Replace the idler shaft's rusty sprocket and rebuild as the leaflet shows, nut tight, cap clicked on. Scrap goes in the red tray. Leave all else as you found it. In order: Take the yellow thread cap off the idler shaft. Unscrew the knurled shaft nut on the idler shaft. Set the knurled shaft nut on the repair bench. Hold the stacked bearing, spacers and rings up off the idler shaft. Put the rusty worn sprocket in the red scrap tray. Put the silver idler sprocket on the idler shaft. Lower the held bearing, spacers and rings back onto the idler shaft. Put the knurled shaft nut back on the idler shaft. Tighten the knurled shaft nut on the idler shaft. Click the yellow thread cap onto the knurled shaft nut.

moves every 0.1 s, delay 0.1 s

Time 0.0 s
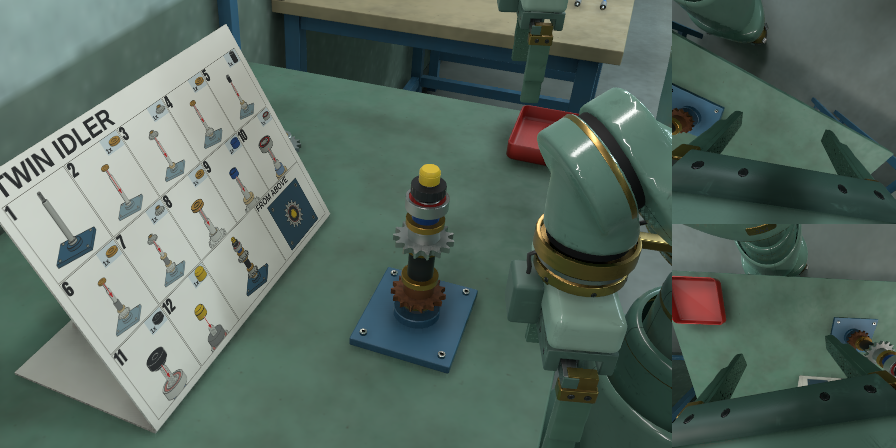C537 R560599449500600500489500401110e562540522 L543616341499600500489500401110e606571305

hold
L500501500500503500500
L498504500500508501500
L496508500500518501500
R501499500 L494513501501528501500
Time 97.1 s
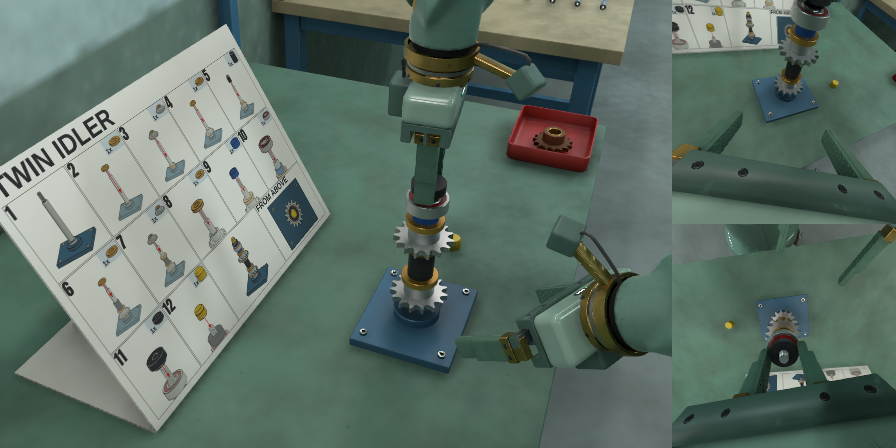C537 R526609401500600500468500405037e568534457 L544632376454564561580500561110e593629283

R501499500500553500500
R501499500500559500500
R501499500500559500500
R501499500500559500500
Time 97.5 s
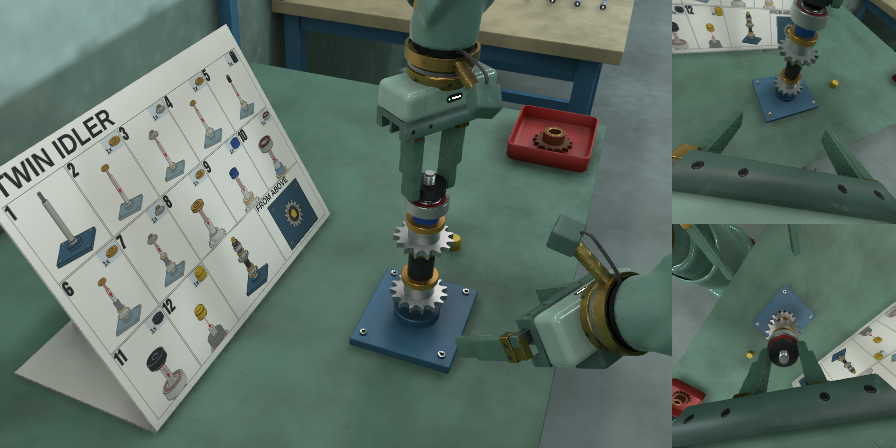C537 R526609401500600500410500456037e568534457 L544632377454564561580500561110e593629283

R501499500500559500500e501497499
R501499500500559500500
R500499500500559500500
R500499500500559500500
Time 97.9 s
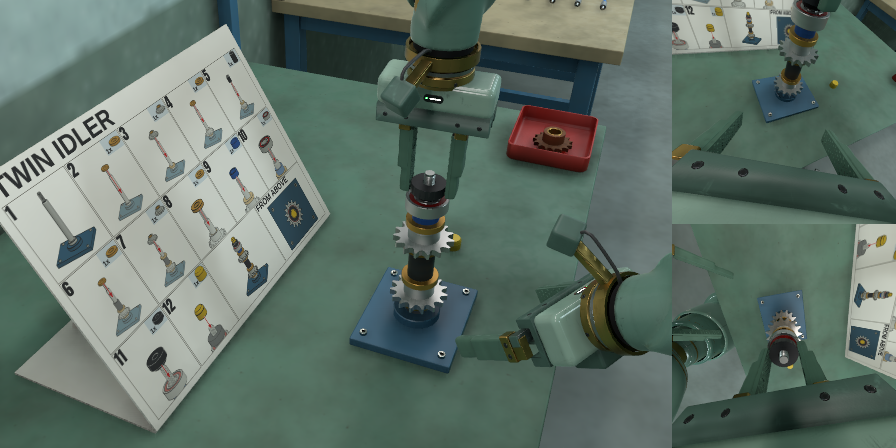C537 R526609401500600500409500542037e568534457 L544632377454564561580500561110e594628283

R500499500499559500500
R500499500499559500500e501496498
R500499500500559500500
R500499500500559500500
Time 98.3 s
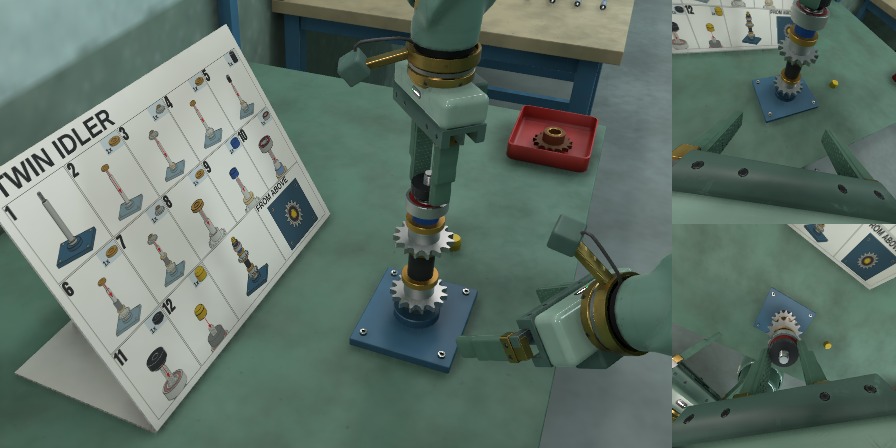C537 R526609401500600500477500597037e568533456 L544632376454564561580500561110e594628283

R500499500500559500500
R500499501500559500500
R500499501500559500500
R500499501500559500500
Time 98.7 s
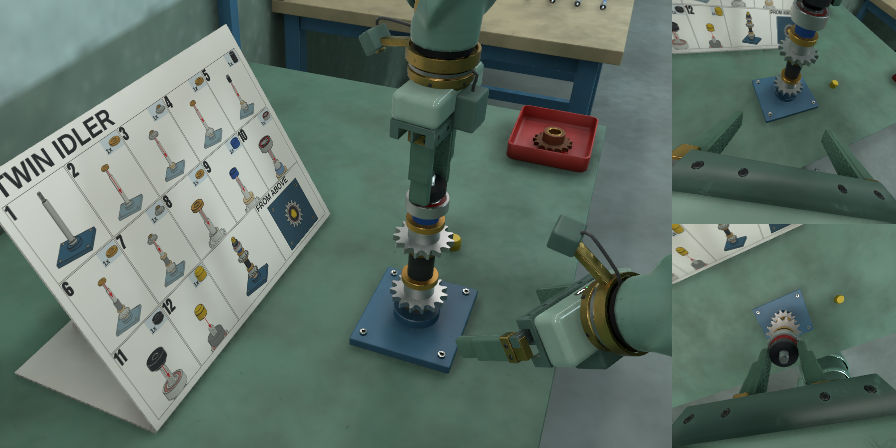C537 R526609401500600500561500579037e569532456 L544632376454564561580500561110e594628283

R500499501500559500500
R500499501500560500500
R500499501500560500500e502495498
R500499501500559500500
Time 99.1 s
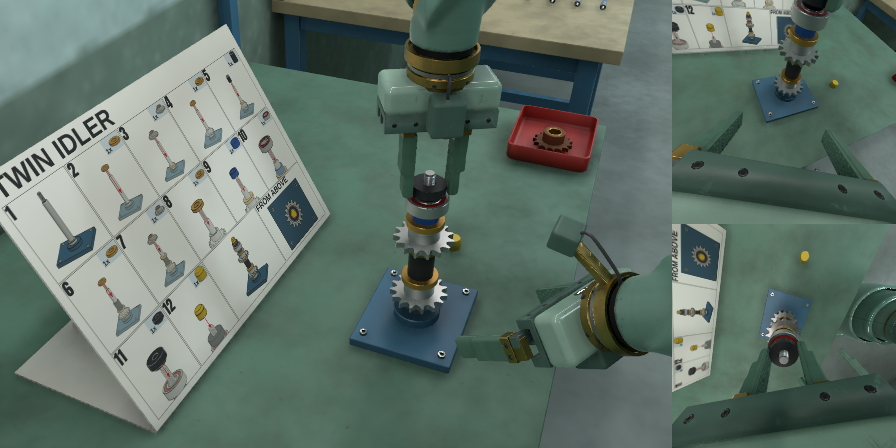C537 R526609401500600500600500501037e569532456 L544632376454564561580500561110e594628283

R501499501500555500500
R501499501500534500500
R501499501500512500500
hold
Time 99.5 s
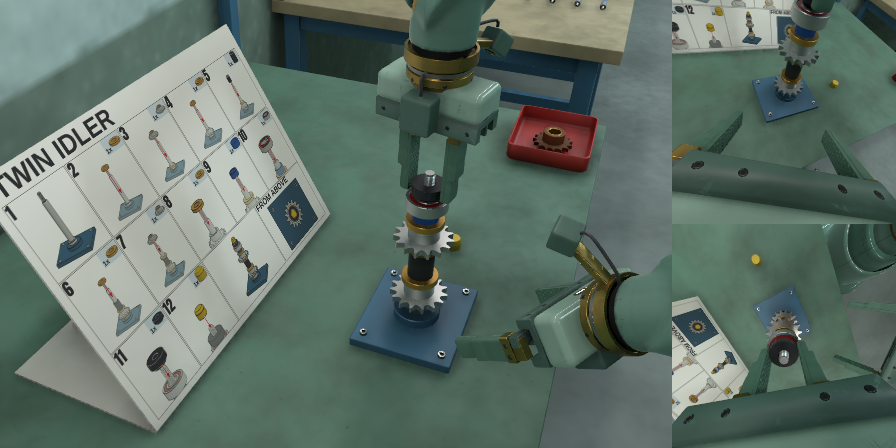C537 R526609401500600500581500441037e569531455 L544632376454564561580500561110e594628283

hold
R501499501500488500517
R501499501500474500500
R501499501500459500500
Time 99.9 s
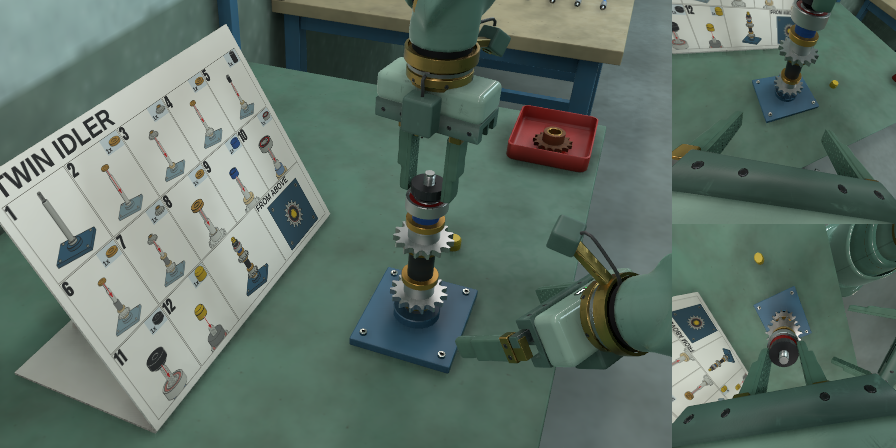C537 R526609401500600500587500451051e569531455 L544632376454564561580500561110e594628283

R501500500500447500500
R500500500500442500500
R500499500500442500500
R501499500500441500500
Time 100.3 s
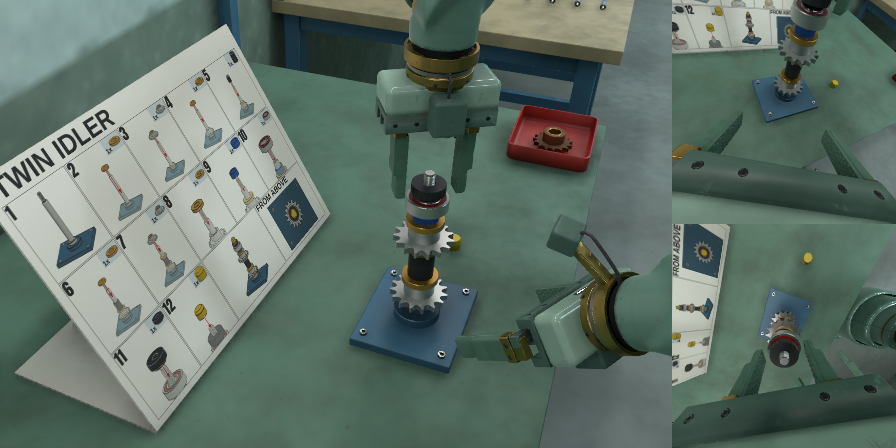C537 R526609401500600500596500528054e569532456 L544632377454564561580500561110e594628283

R501500500500441500500
R500500500500441501500
R500499500500441501500
R501499500500441500500
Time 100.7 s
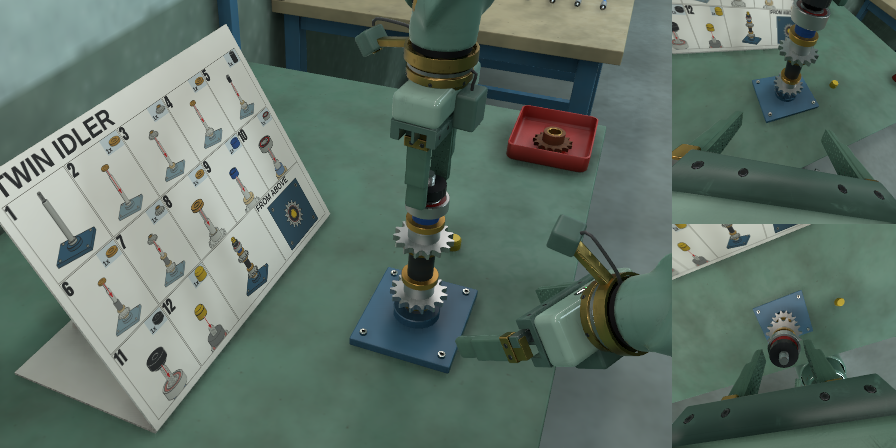C537 R526609401500600500538500592054e568533456 L544632376454564561580500561110e594628283

R501500500500442500500
R500500500500442500500
R500499500500441500500
R500499500500441500500
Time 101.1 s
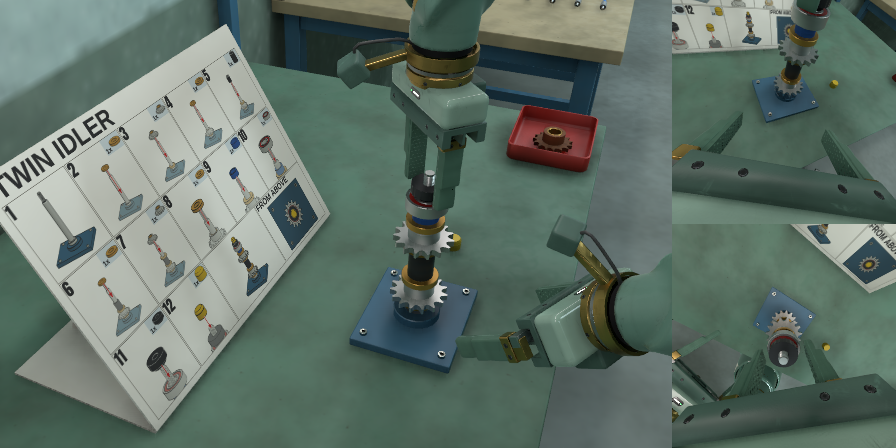C537 R526609401500600500452500588054e568534457 L544632377454564561580500561110e594628283

R501500500500441500500
R501500500500441500500
R500499500500441500500
R500499500500441500500
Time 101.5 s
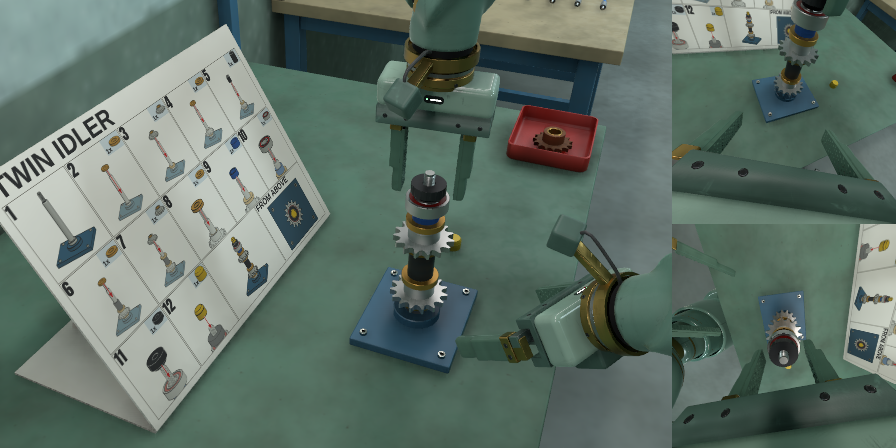C537 R526609401500600501401500517054e568534457 L544632377454564561580500561110e594628283

R501500500500442500500
R501500500500442500500
R500499500500441500500
R500499500500441500500
